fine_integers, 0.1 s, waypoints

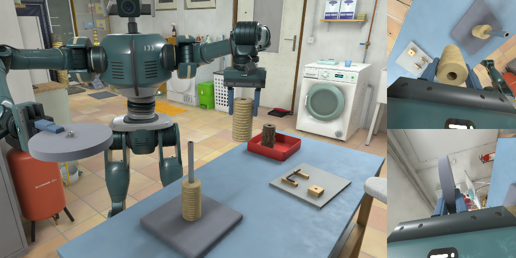R 679 -134 357, 63 78 0, 0 0 -100, 18. L 527 322 341, 0 0 -100, -37 -93 0, 57. Base. Camera 1275 79 587, -92 12 -36, 14 99 -1
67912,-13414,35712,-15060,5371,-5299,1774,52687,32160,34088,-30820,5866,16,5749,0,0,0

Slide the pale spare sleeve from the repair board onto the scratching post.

67881,-13392,35784,-15016,5350,-5307,21,55467,19941,36462,-30837,5849,-19,4760,22,51,-3
